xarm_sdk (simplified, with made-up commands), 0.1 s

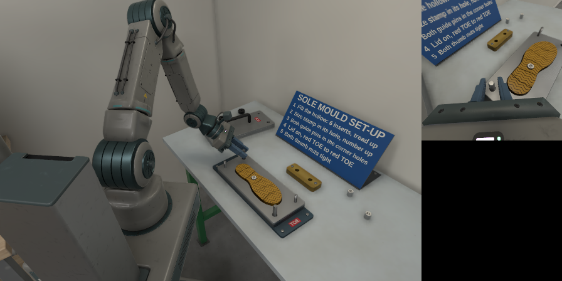R 427 -237 63, -4 -76 -65, -100 5 0, 26. Base. Camera -366 -316 711, 78 20 -59, 18 -98 -9
arm.set_servo_cartesian([426.6, -236.9, 63.4, 180.0, -49.2, -93.0])
arm.set_gripper_position(204)
base.move(0.0, 0.0, 0.0)

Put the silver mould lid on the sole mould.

arm.set_servo_cartesian([435.3, -234.8, 92.5, 180.0, -49.2, -92.0])
arm.set_gripper_position(320)
base.move(-0.1, 0.0, 0.0)
